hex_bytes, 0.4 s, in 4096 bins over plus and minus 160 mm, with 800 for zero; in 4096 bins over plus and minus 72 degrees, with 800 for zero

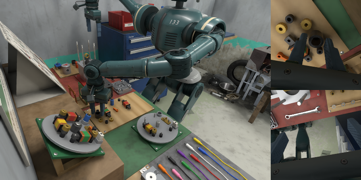R -227 265 1013, 0 100 0, -62 0 79, 110. L -138 495 575, 0 100 1, -97 -1 25, 32. Base. Camera 525, 3 54 84, 100 -5 0

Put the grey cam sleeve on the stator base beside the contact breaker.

800800800800800800000802800855800800800B4F800800800
